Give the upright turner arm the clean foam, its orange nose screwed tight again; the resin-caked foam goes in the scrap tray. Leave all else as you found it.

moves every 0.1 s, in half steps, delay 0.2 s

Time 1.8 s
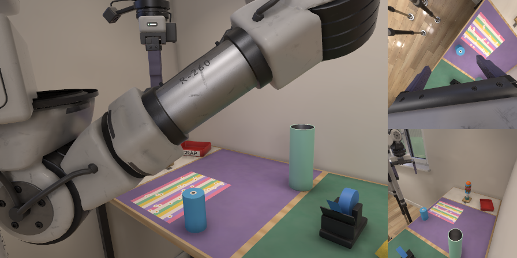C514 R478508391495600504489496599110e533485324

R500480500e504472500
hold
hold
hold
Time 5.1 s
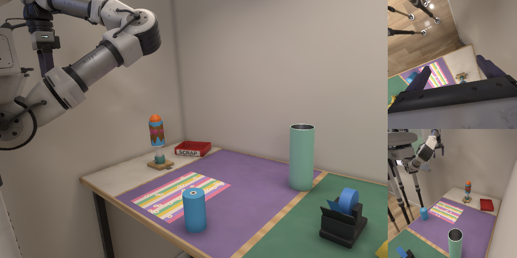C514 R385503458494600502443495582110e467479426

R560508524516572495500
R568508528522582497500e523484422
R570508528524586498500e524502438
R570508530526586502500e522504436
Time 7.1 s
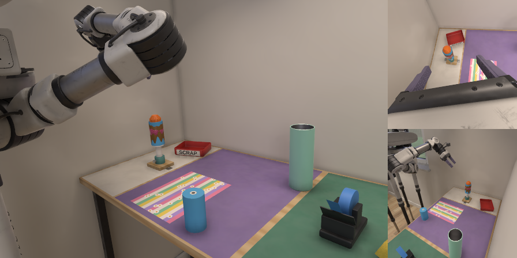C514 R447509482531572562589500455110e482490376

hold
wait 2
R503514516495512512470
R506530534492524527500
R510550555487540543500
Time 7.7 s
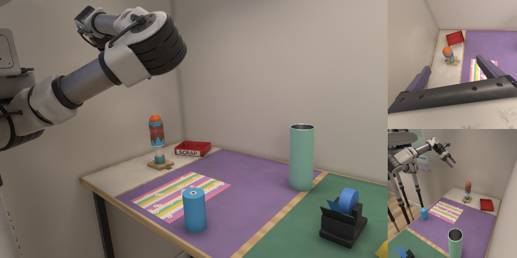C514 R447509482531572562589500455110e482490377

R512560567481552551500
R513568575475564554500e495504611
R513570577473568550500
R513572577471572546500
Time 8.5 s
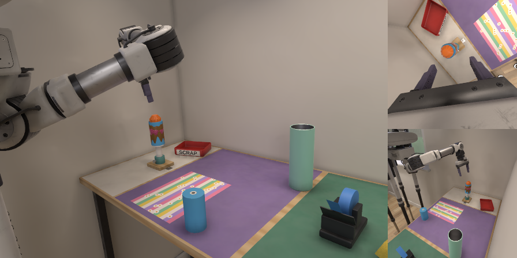C514 R452535510509598516517514403080e477493419

R503544520487530509500
R501524508494514502500
R500508502
hold
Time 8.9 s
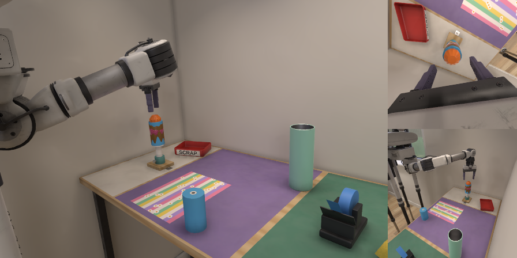C514 R453546517500600500486500401080e474497429

hold
hold
hold
R502500500
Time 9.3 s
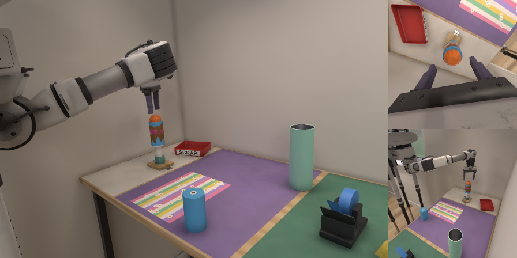C514 R454546517500600500486500401080e474497429

hold
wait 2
R500520498500518500475
R498538496500536500500
R498548496500544500500
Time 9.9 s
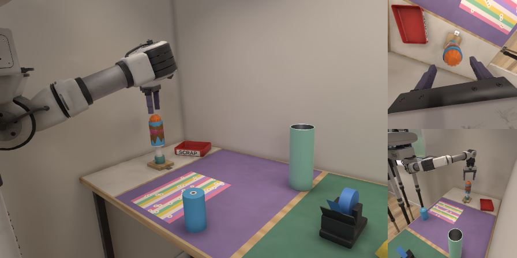C514 R454547517500600500482500402080e474498429

R498540498500538500500
R500524500500524500500
hold
R500502500
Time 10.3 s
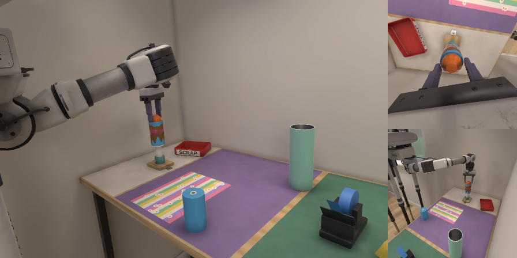C514 R454555516500600500457500410055e475500429

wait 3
R500500500500500500460
R500500500500500500460
R500500500500500500460
hold
R498498496500500500460
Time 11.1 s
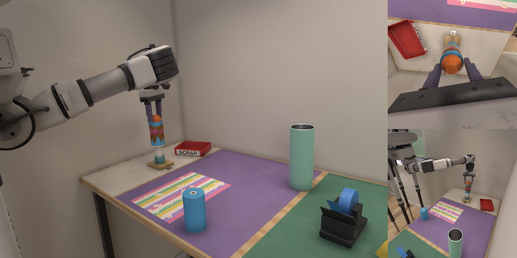C514 R454556516500600500457500410049e475500429

R498498496500500500490
R498498498500474500490e504512498
R498498498500430500490
R498498498500394500500
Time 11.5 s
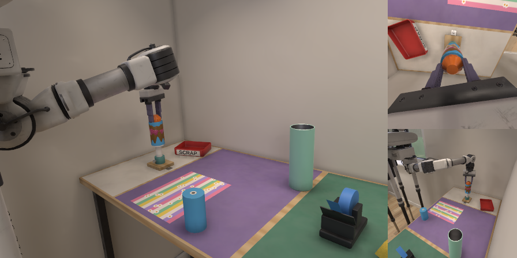C514 R454556517500600500462500408046e476501429

R498498496500380500500
R498498496500378500500
R498498496498378500500
R498498496498378500500
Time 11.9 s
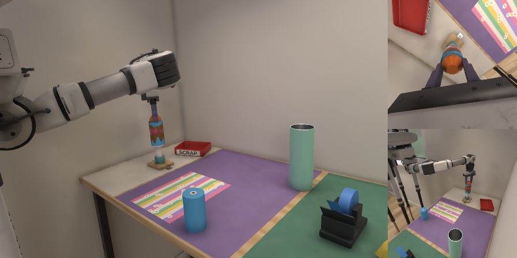C514 R454556517500600500537500407046e476504429

R498498496498378500500
R498498496498378500500
R498498496498376500500
R498498496498376500500
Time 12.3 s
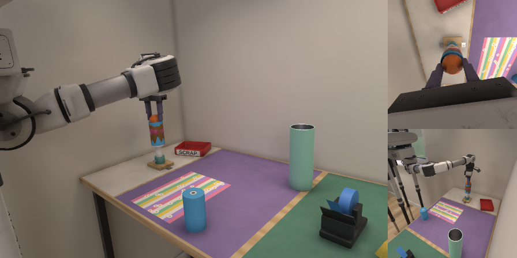C514 R454556517500600501594500466046e477506429

R498498496498378500500
R498498496500378500500
R498498496500378500500
R498498496500378500500
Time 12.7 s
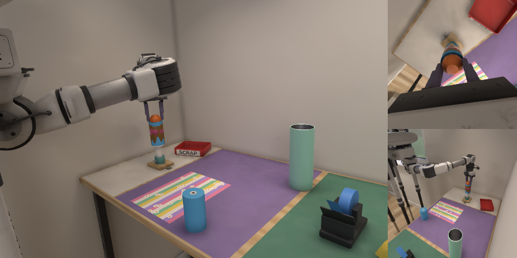C514 R454556517500600500587500549046e477509429

R498498496500378500500e500518506
R498498498500376500500
R498498498500376500500
R498498498500378500500
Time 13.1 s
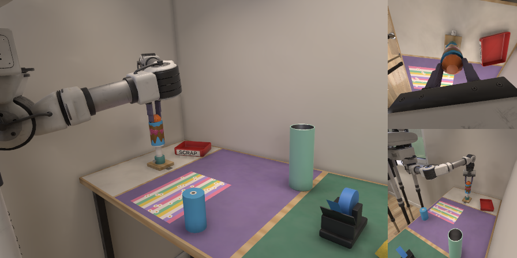C514 R454556517500600500521500598046e477512430

R498498498500378500500
R498498498500378500500
R498498498500378500500
R498498498500378500500
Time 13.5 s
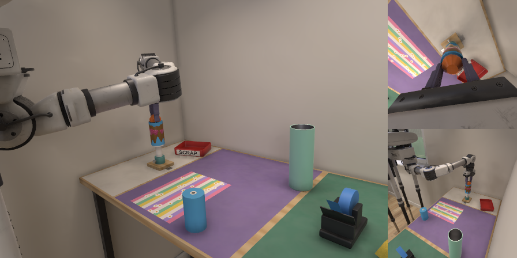C514 R454555517500600500440500580046e477513430

R498498498500378500500
R498498498500402500500
R498498498500448500500
hold
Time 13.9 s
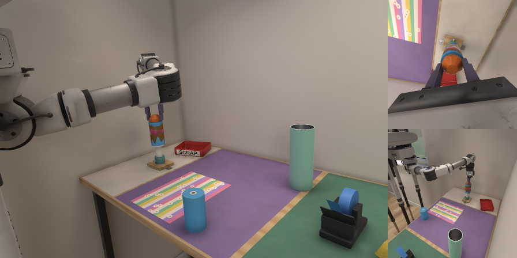C514 R454555517500600500401500514046e477513430

R498498498500496500500
hold
hold
R500500500500500500500
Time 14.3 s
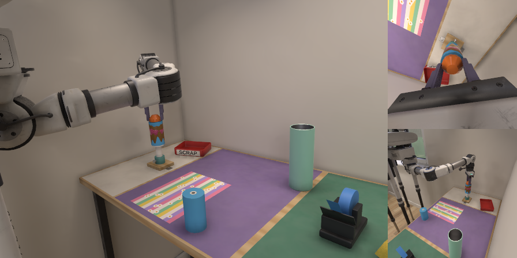C514 R454555517500600500400500507046e477513430

hold
hold
hold
R500500500500500500512
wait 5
R500498498500518500500
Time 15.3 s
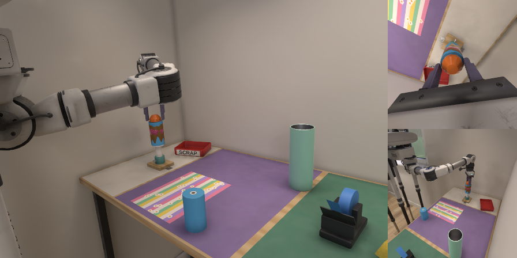C514 R454555517500600500400500507058e477513431

R500498498500562500500
R500498498500602500500
R500500498500622500500
R500500500500624500500
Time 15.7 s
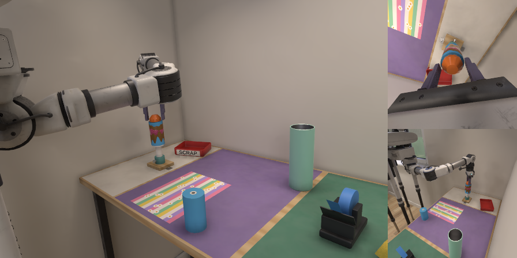C514 R454555516500600500406500534058e477513430

R500500500500624500500
R500500500500624500500
R500500500500624500500
R500500500500624500500e500498500
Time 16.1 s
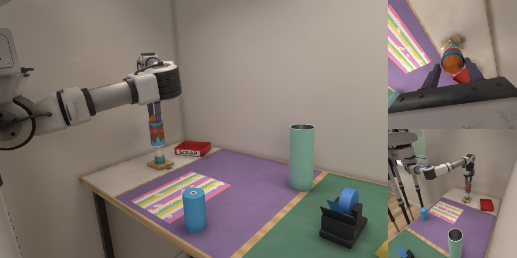C514 R454555516500600500465500594058e477510430

R500500500500624500500
R500500500500624500500
R500500500500624500500
R500500500500624500500
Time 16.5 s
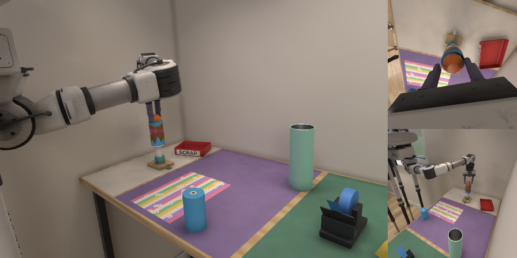C514 R454555516500600500549500587058e477509430

R500500500500624500500
R500500500500624500500
R498500500500624500500
R500500500500624498500
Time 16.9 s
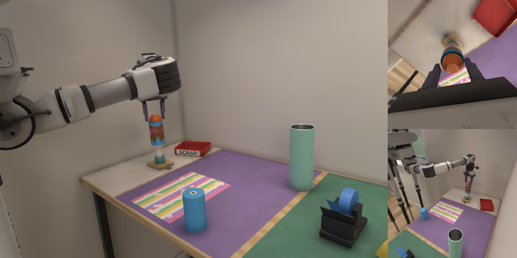C514 R454555516500600500598500518058e477507429

R500500500500624498500
R500500500500624500500e498492500
R500500500500624500500
R500500500500624500500
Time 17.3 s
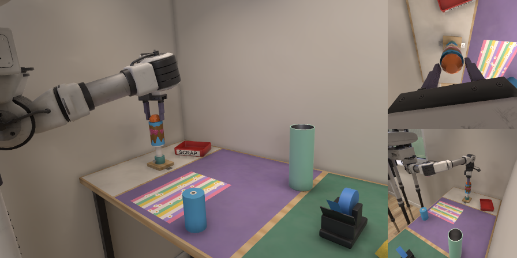C514 R454555516500600500577500436058e476504429

R500500500500624500500
R500500500500624500500
R500500500500624500500
R500500500500606500500
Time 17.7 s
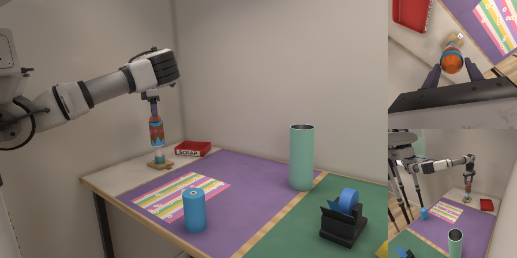C514 R454555516500600500501500400058e476500428

R500500500500560500500
R500498500500520500500
hold
hold
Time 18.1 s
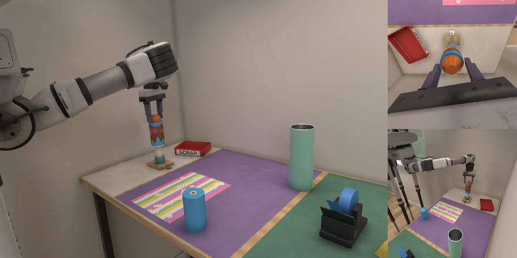C514 R454555516500600500445500417058e475498428

hold
hold
R498502500
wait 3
R500500500500500500460
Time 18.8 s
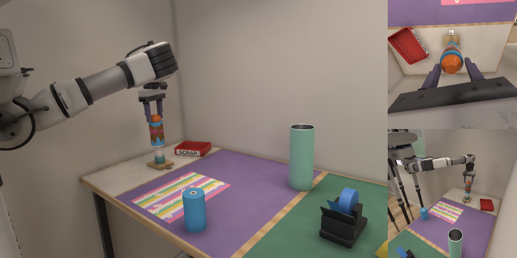C514 R453555516500600500445500417058e475498428

R500500500500500500460
R500500500500500500460
hold
R498500496498500500460
R498500496498500500490
R498500496498482500490
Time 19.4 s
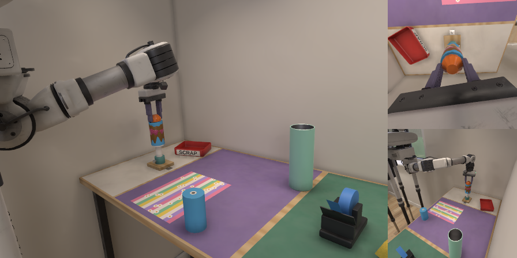C514 R454555517500600501444501417046e475498428

R498500496498438500490
R498500496498398500500
R498500496498378500500
R498500496498374500500
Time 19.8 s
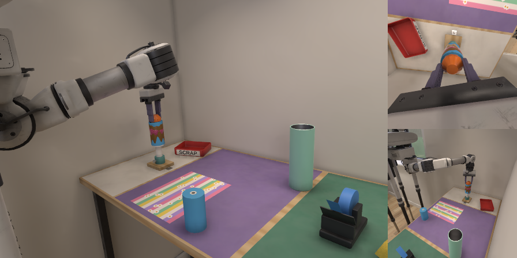C514 R454555517500600501479501402046e475500428

R498500496498374500500
R498500498498374500500
R498500498498374500500e504524502
R498500498498374500500
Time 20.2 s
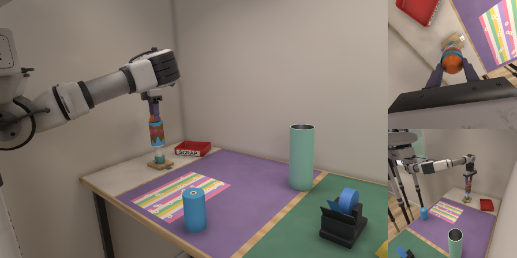C514 R454555517500600501561500421046e476503429

R498500498498374500500
R498498498500374500500
R498498498500374500500
R498498498500374500500
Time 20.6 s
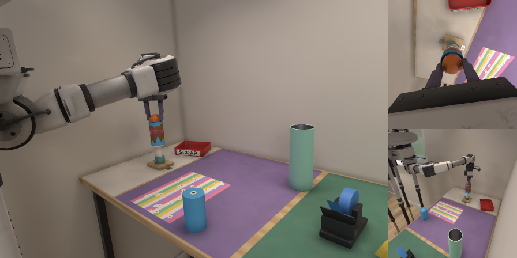C514 R454555517500600500600500496046e477507429

R498498498500374500500
R498498498500374500500
R498498498500374500500
R498498498500376500500
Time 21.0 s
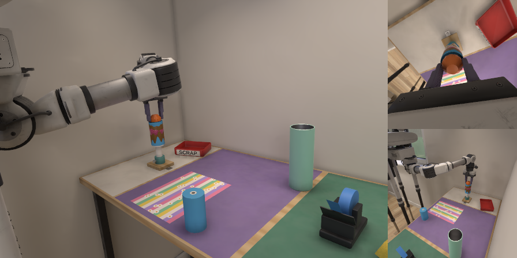C514 R454555517500600500567500574046e477509430

R498498498500376500500
R498498498500374500500
R498498498500374500500
R498498498500374500500
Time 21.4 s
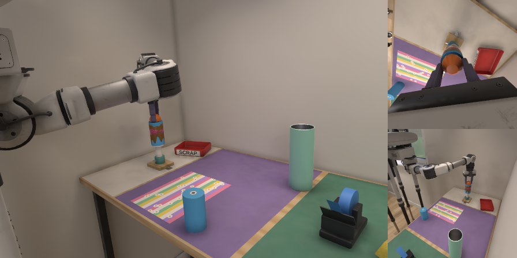C514 R454555517500600500487500599046e477510430

R498498498500374500500
R498498496500374500500
R498498496500374502500e502514500
R498498496498392500500
